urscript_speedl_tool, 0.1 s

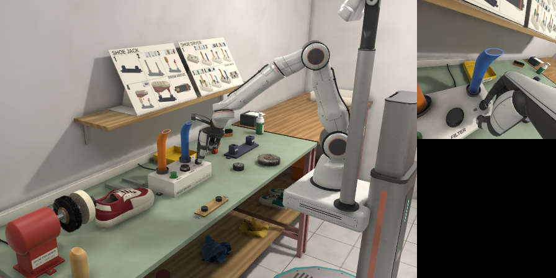R -40 652 1648, -26 96 -6, -12 3 99, 19, tips 22 37 177, 22 92 176, 9 62 105, -14 57 94, -30 56 84. Base. Camera 762, 0 32 95, 100 0 0

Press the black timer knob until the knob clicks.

speedl(in_tool([0.000, 0.000, 0.000, 0.00, 0.00, 0.00]), a=5)
rq_move(211)
set_thumb([0.000, 0.000, 0.000])
set_index([0.000, 0.009, 0.010])
set_middle([0.000, 0.000, 0.000])
set_ring([0.000, 0.000, 0.000])
set_little([0.000, 0.000, 0.000])
set_base([0.000, 0.000, 0.00])
